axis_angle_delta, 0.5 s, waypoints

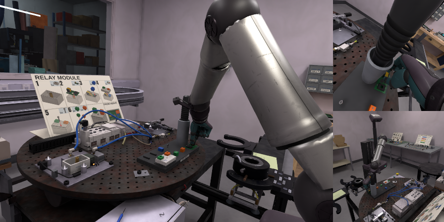R 388 -467 939, 16 -7 -98, -18 -98 4, 3, tips 15 34 124, 16 61 125, 7 44 68, -10 41 60, -21 41 54. Base. Camera 224 356 1237, 34 -92 -21, -93 -36 9

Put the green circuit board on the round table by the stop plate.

position: -0.4 0.9 5.0; gripper: 0.0; thumb: 0.1 1.2 -0.4; index: 0.2 -1.1 -0.4; middle: 0.0 0.1 -0.4; ring: 0.0 0.1 -0.3; little: 0.0 0.1 -0.2
base: 0.0 0.0 0.0
